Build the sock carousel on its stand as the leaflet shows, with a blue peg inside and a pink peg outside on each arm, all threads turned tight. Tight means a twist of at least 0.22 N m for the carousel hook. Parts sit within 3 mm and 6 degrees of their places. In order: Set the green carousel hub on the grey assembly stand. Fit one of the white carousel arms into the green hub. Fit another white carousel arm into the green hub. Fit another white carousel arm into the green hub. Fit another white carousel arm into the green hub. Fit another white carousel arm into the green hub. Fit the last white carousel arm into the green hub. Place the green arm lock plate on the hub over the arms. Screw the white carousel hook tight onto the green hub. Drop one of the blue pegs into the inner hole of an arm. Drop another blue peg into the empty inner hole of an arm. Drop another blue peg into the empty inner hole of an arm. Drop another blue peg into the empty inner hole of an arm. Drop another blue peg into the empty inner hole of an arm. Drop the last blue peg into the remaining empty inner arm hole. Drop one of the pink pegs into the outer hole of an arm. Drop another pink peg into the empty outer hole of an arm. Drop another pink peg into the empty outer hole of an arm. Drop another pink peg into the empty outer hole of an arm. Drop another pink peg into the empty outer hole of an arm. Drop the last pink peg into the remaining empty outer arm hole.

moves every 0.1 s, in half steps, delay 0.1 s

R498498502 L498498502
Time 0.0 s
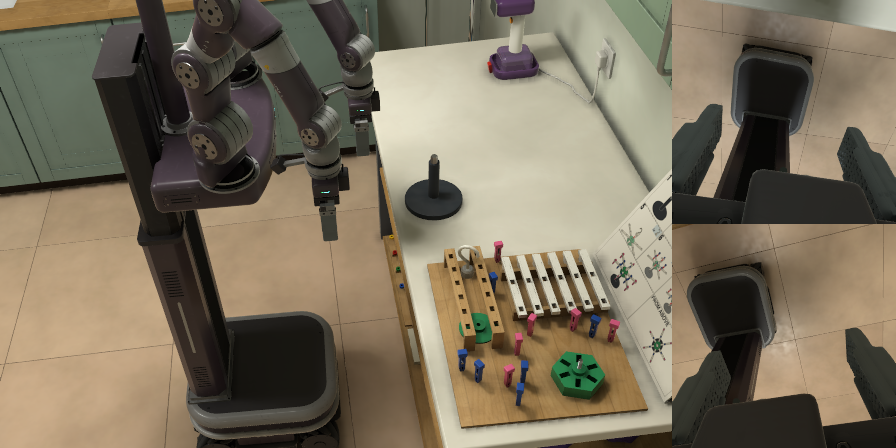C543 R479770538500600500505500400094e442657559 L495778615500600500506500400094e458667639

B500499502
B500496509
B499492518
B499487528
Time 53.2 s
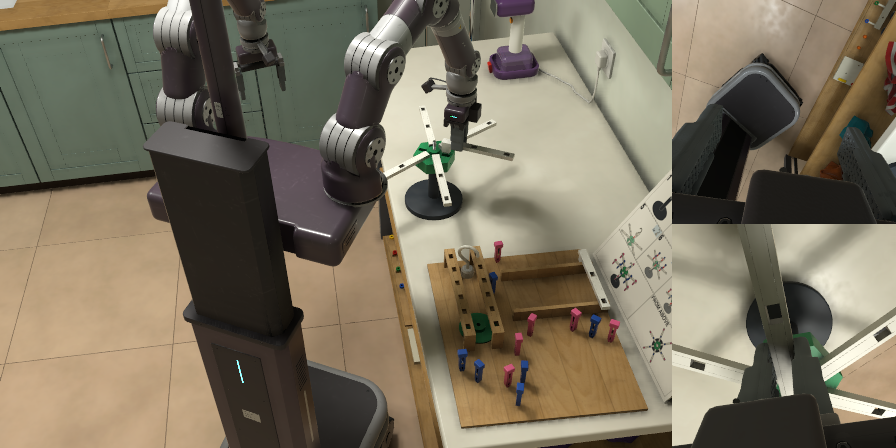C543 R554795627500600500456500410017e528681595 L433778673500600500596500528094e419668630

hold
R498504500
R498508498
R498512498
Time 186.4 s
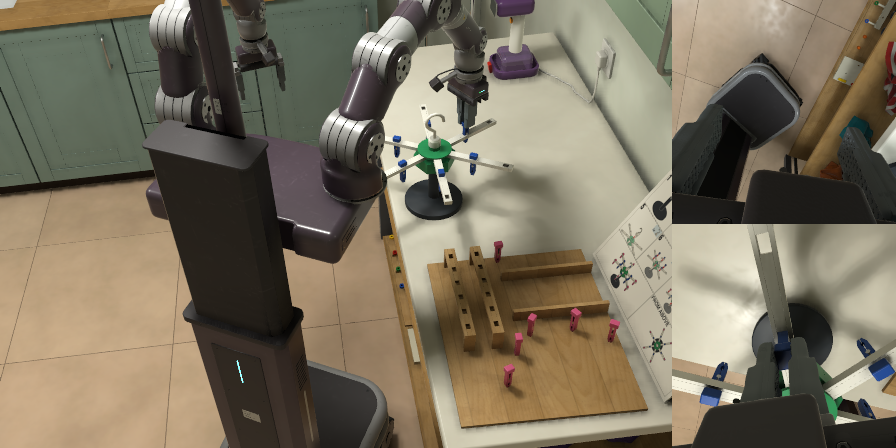C543 R561796648501600499556499417013e531692606 L433778673500600500596500528094e419668630

R498520498
R500510498
hold
hold
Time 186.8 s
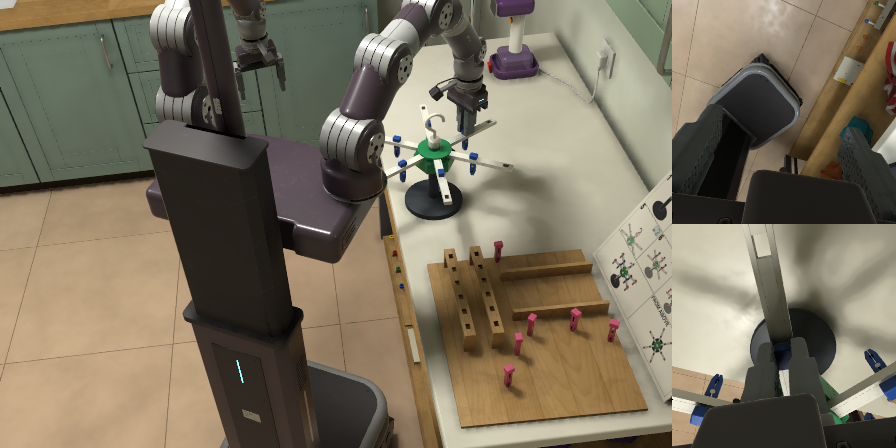C543 R561800648501600500556499417013e532694607 L433778673500600500596500528094e419668629

hold
R498498498500500500513
hold
hold
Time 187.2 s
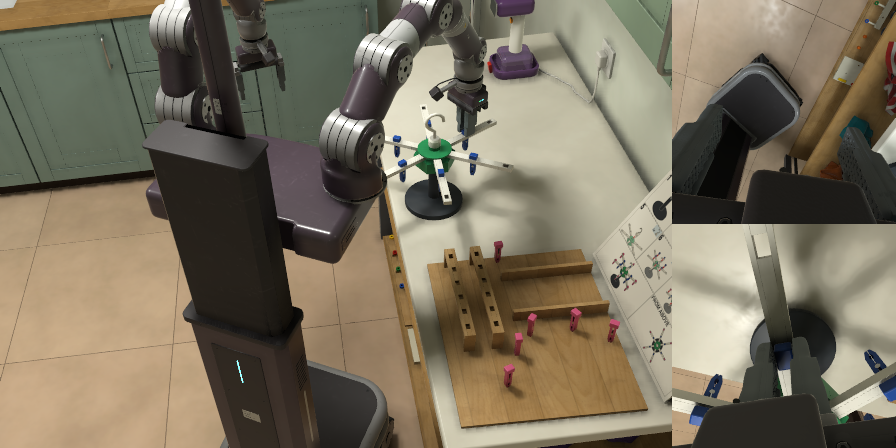C543 R561800648501600500556499417026e531694607 L433778673500600500596500528094e419668630

hold
R498486496
R500464492
R504456464500498500500
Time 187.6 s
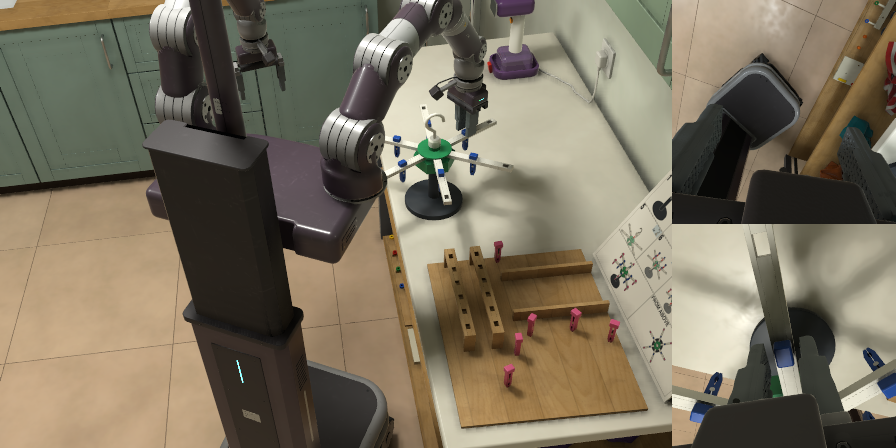C543 R561797647501600500556499417026e531691606 L433778673500600500596500528094e419668629

R511464418500494500500
R517478381500492500500
R520488363498490500500
R520498357498490500500
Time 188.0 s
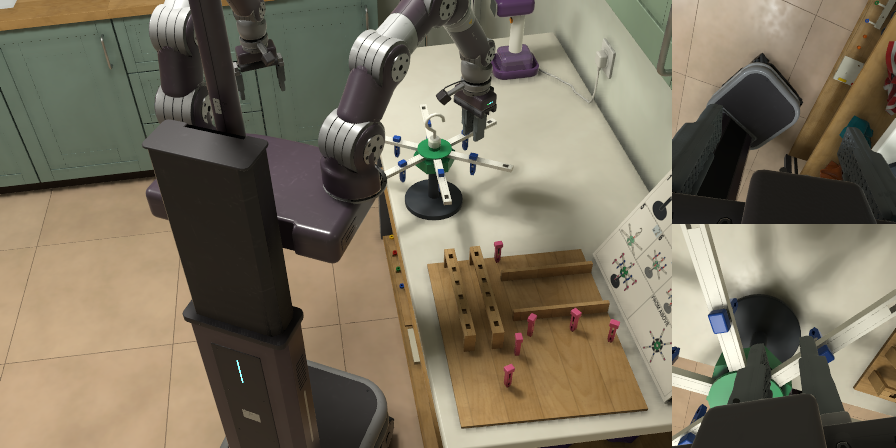C543 R565792622501600500561499421026e533681593 L433778672500600500596500528094e419668630

R520508359498490500500
R520518361498490500500
R520528363498490500500
R518534363498490500500
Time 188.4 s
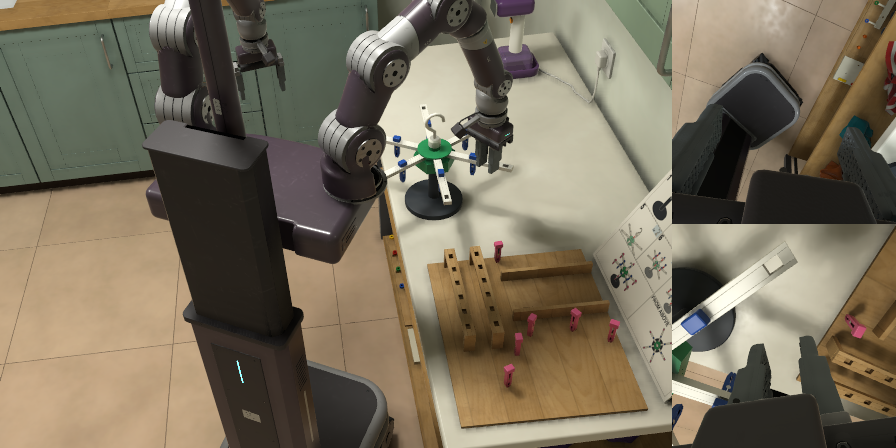C543 R570796594501600500567500426026e538678579 L433778673500600500596500528094e419668630

R518536363498490500500
R520536363498490500500
R520538363498490500500
R520538363498490500500
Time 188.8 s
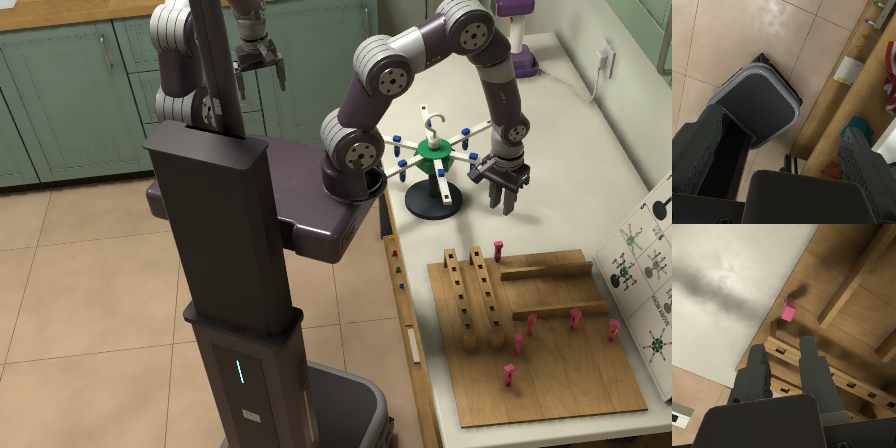C543 R574805565500600501572501431026e547681562 L433778673500600500596500528094e419668630

R520538363498490500500
R518536363498490498500
R518538363496492498500
R518540367496492498500
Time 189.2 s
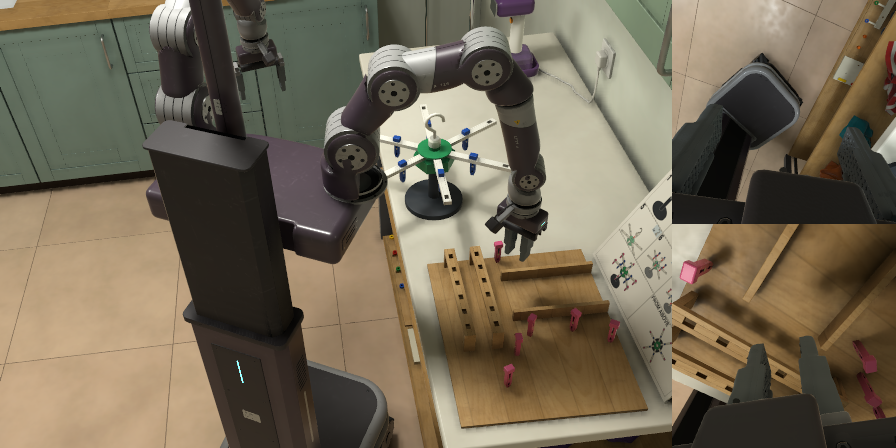C543 R578812541500600501576500435026e553689543 L434778673500600500596500528094e419668630

R517544375498492500500
R514540397498492500500
R510534428
R504522458
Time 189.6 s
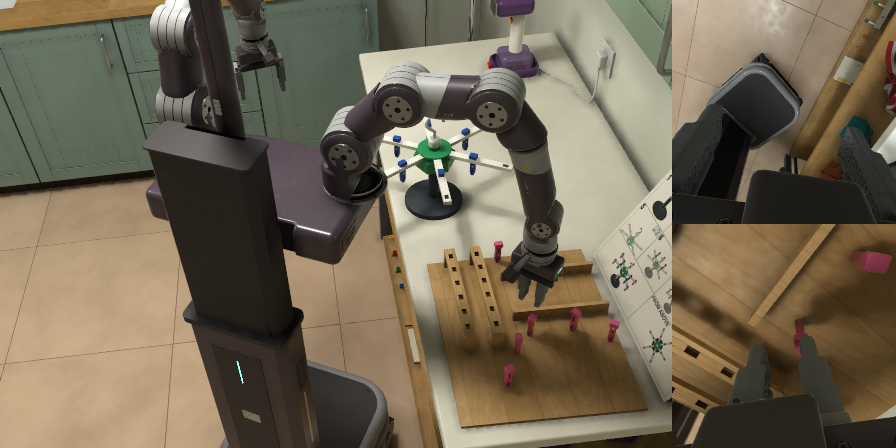C543 R582820519500600501579501439026e555698528 L434777672500600500596500528094e419668630

R501510482
R500502496498498498500
hold
R498498500
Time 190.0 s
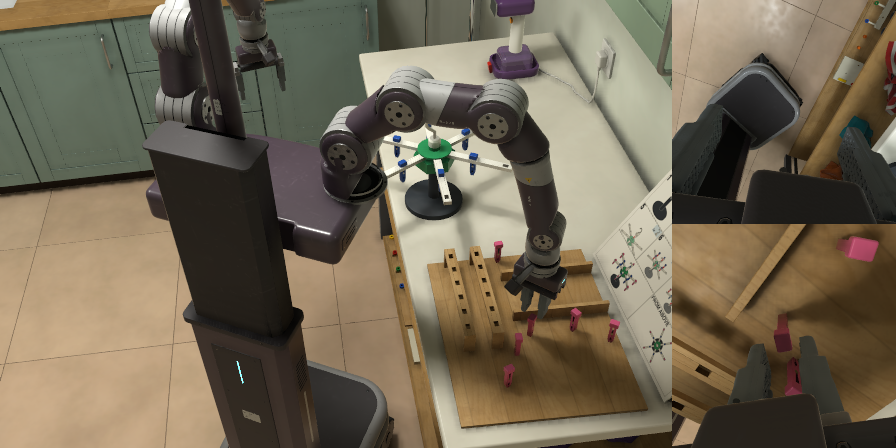C543 R582822517500600500580500440026e556700527 L433778673500600500596500528094e419668630

hold
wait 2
R496498500
hold
hold
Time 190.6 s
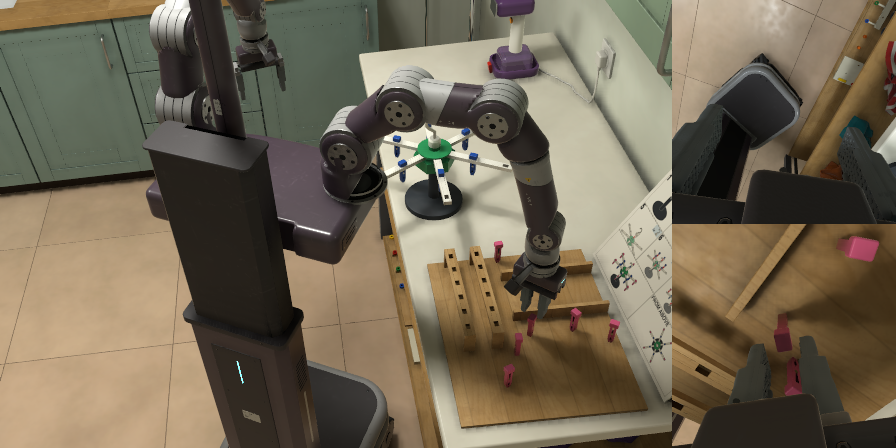C543 R582822517501600500580499440026e556700527 L434778672500600500596500528094e419668630

hold
R498516502500504500500
R498532502500506500500
R498534500
R498526500
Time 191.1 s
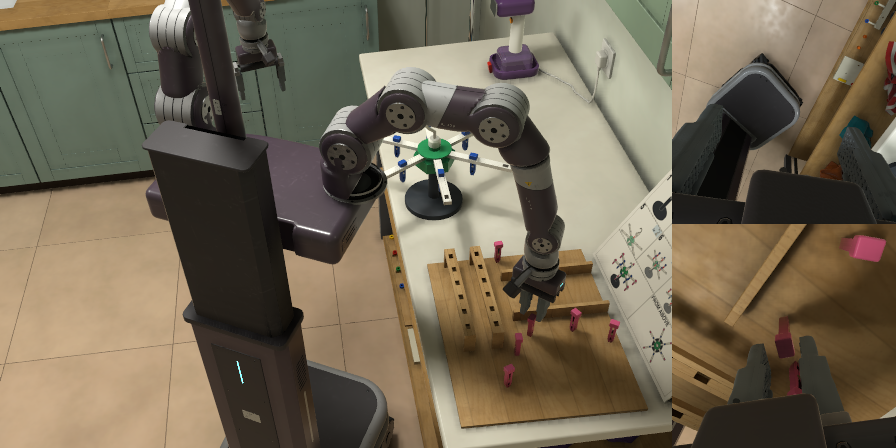C543 R582827517500600500578500438026e557704526 L434778672500600500596500528094e419668630

R496514500
hold
R498498500
R498498500500500500474
